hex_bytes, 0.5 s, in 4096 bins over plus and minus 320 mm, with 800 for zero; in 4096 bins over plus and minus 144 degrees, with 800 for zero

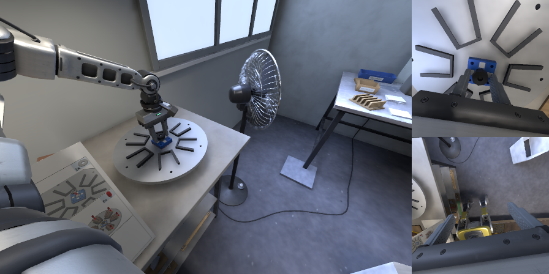R 289 66 141, 0 100 0, 88 0 -47, 110. L -176 380 452, 0 100 0, -65 0 -76, 40. Base. Head 28 41. Camera 1351, 0 65 76, 100 0 0

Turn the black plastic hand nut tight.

8008008008008008000008017FF8008028004A2A3A800800800800800
